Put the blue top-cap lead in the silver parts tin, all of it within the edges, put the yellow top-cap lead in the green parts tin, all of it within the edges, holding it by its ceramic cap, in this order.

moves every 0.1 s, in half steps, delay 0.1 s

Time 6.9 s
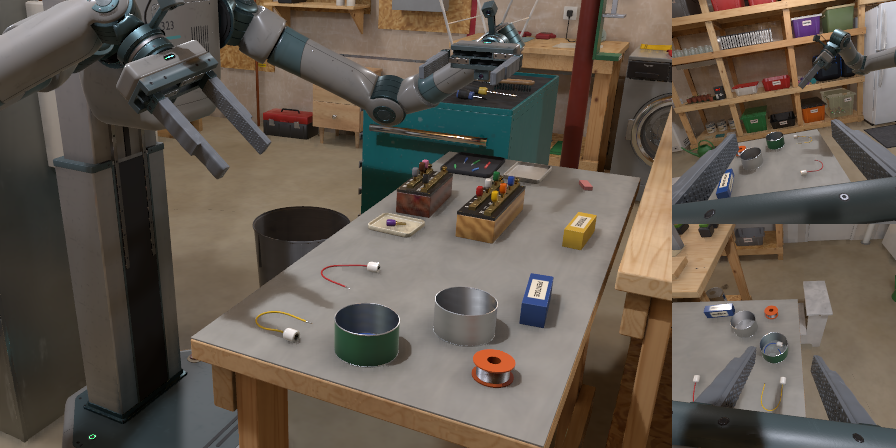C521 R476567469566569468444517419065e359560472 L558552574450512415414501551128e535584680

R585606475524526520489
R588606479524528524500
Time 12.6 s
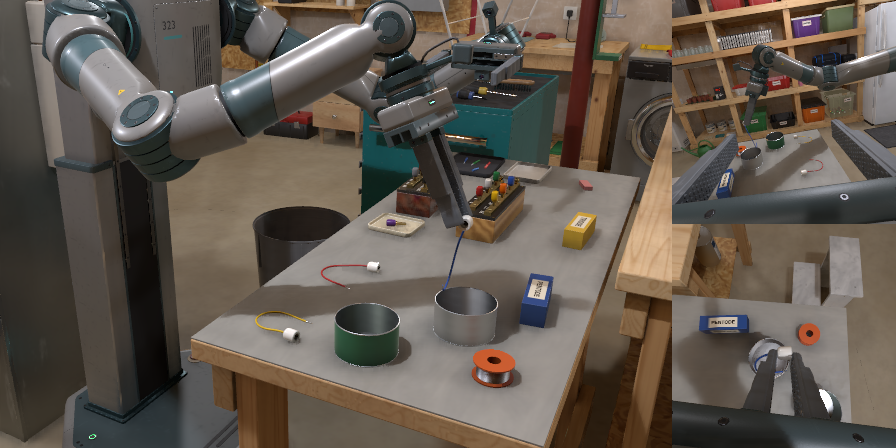C521 R546584470538590477448500415019e441558485 L558552574450512415414501551128e535584680

hold
hold
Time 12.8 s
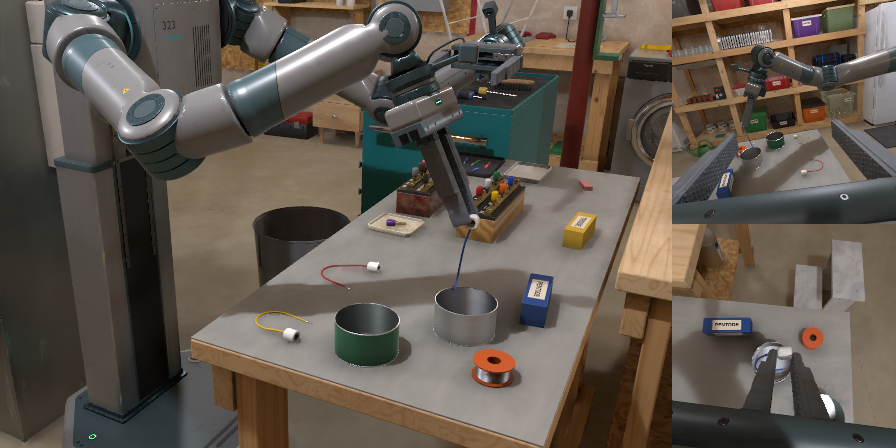C521 R547584471539589477449500414019e442558486 L558552574450512415414501551128e535584680

hold
hold
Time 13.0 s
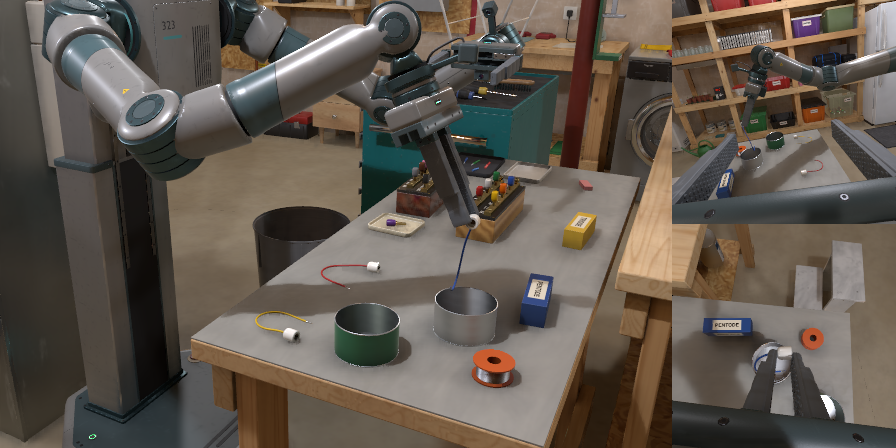C521 R547584471539589477449500414019e442558486 L558552574450512415414501551128e535584680

hold
hold
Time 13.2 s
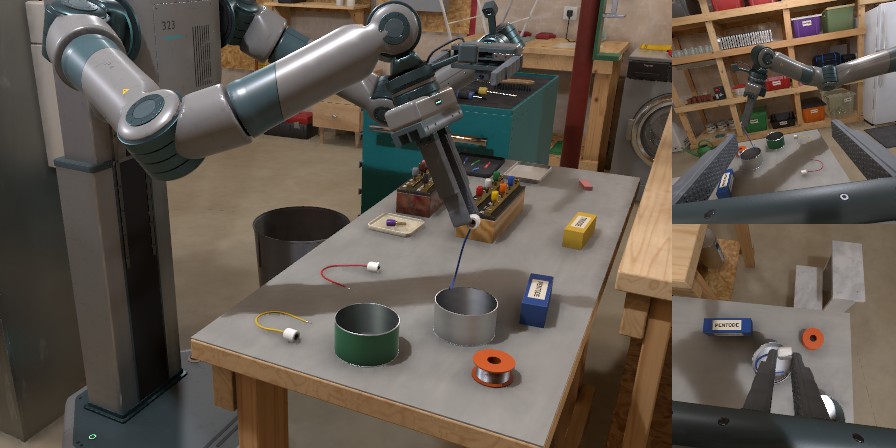C521 R547584471539589477449500414019e442558486 L558552574450512415414501551128e535584680

hold
hold
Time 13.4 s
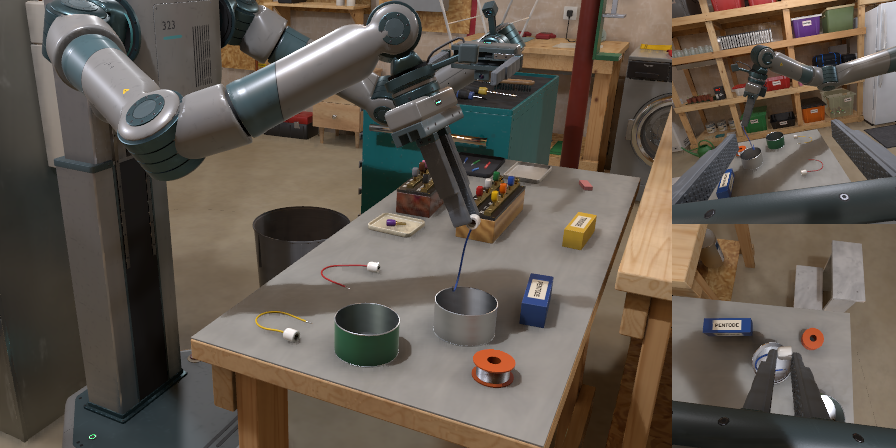C521 R547584471539589477449500414019e442558486 L558552574450512415414501551128e535584680

hold
hold
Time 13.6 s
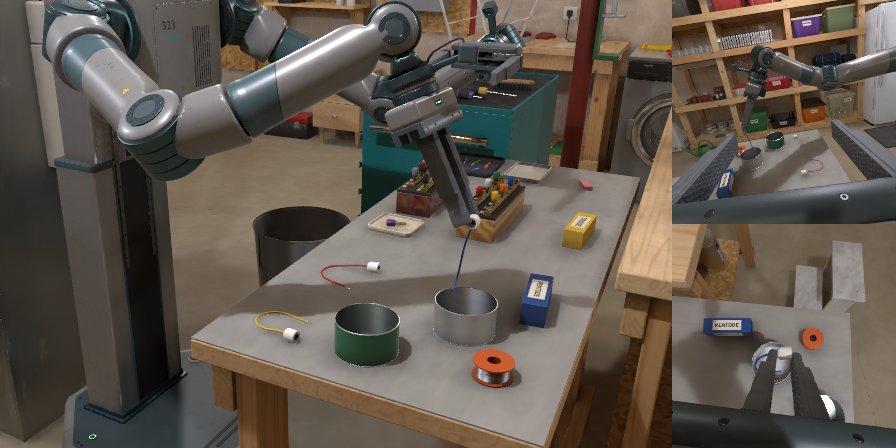C521 R547584471539589477449500414019e442558486 L558552574450512415414501551128e535584680

hold
hold
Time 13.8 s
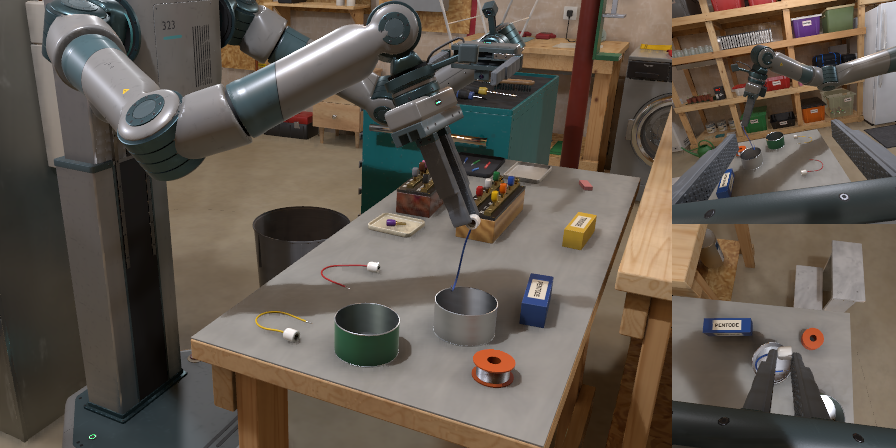C521 R547584471539589477449500414019e442558486 L558552574450512415414501551128e535584680

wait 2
R494520501
R489544498
R485574493
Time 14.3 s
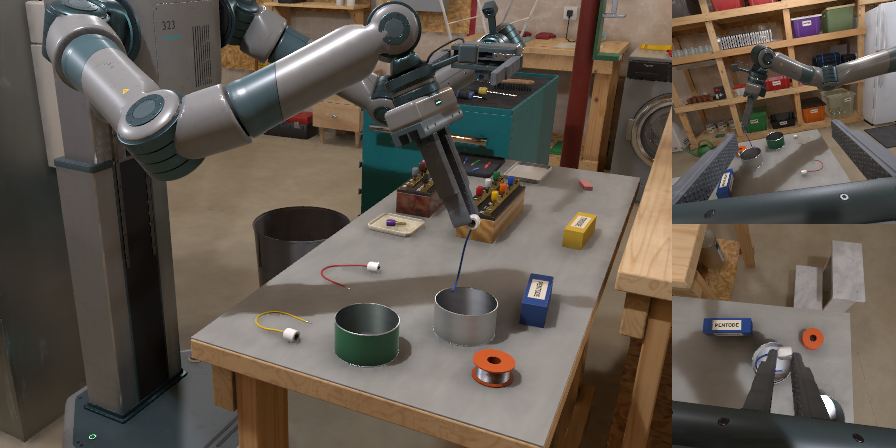C521 R547584471539589477449500414019e442558486 L558552574450512415414501551128e535584680

R482590487
R491596485
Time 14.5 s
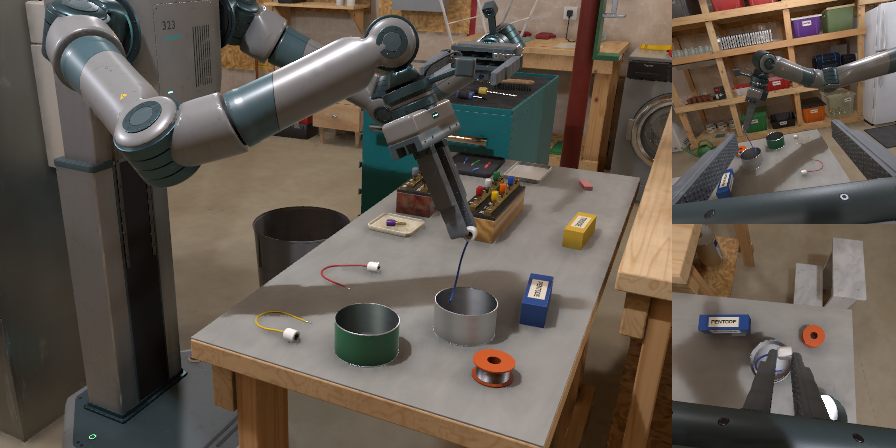C521 R546591470539589477449500414019e439563485 L558552574450512415414501551128e535584680

R506594489
R520586497
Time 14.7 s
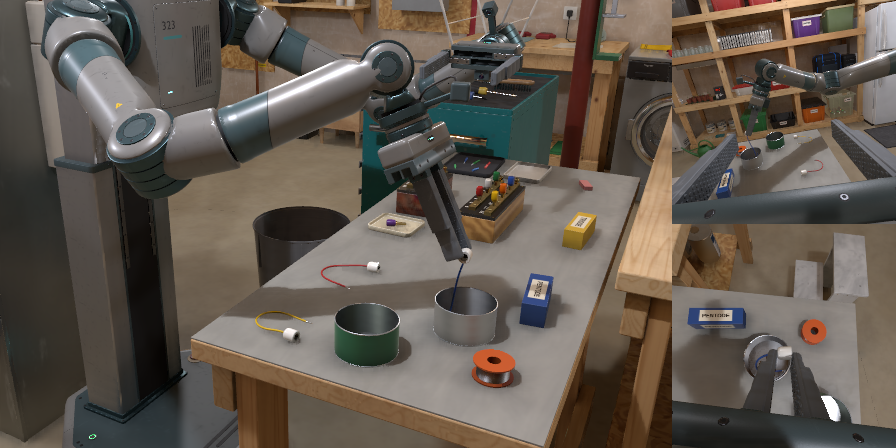C521 R545598469539589477449500414019e438565485 L558552574450512415414501551128e535584680

R530580509
R529570517
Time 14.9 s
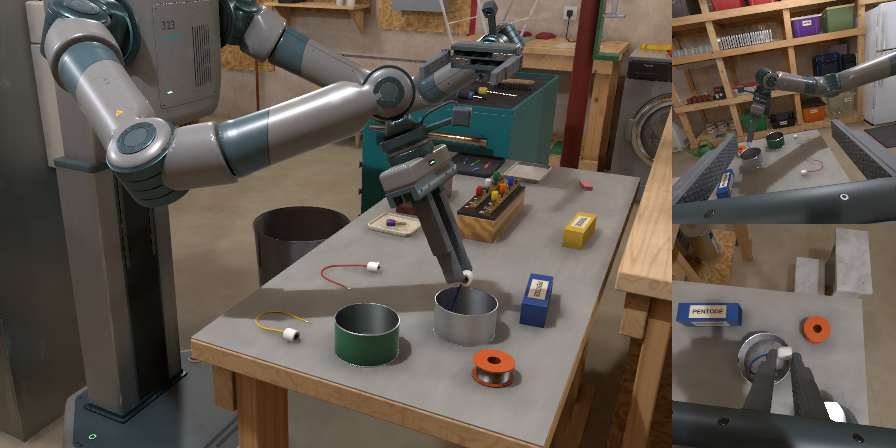C521 R546605468539589477449500414019e438568486 L558552574450512415414501551128e535584680

R526566522
R518558519
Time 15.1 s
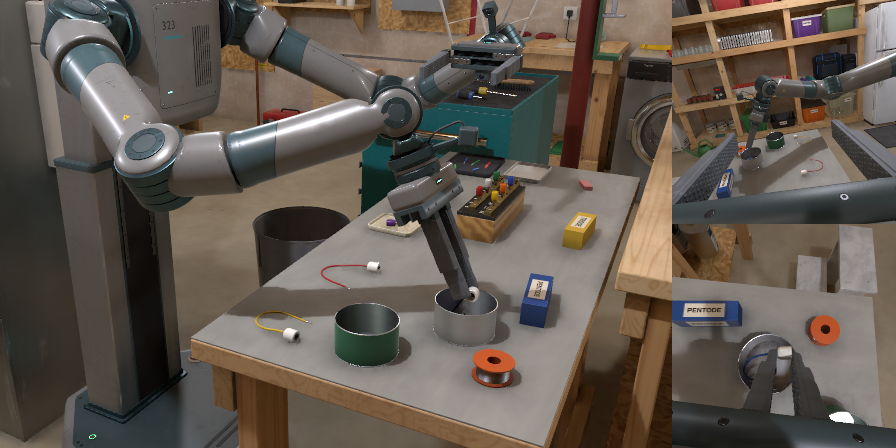C521 R550613470539589477449500414019e440572489 L558552574450512415414501551128e535584680

R513554518
R508544513
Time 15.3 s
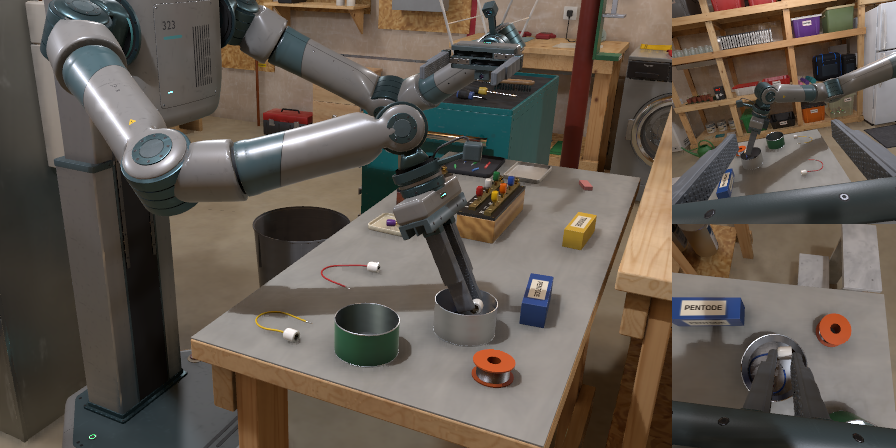C521 R551618471539589477449500414019e441574491 L558552574450512415414501551128e535584680

R506538509
R505526505
